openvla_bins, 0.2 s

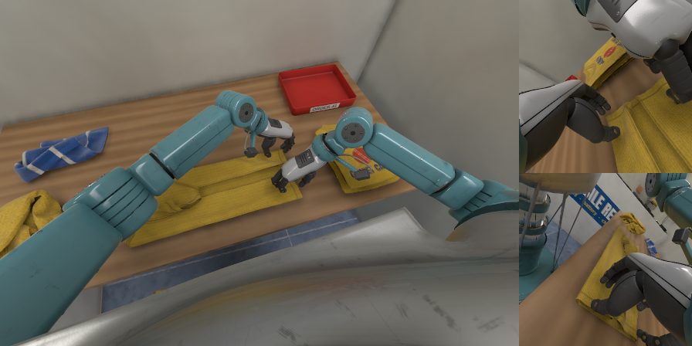R 91 35 571, 0 47 88, -97 20 -11, 37, tips 15 21 124, 21 72 126, 4 73 125. L 52 -66 626, 0 48 88, -92 35 -19, 36, tips 15 -21 124, 21 -72 125, 4 -72 125. Base. Head -18 61. Camera 565, 0 -48 -88

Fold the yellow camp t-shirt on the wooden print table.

128 128 128 128 128 128 97 128 128 128 128 128 128 128 128 128 128 128 128 128 128 128 97 128 128 128 128 128 128 128 128 128 128 128 128 128 128
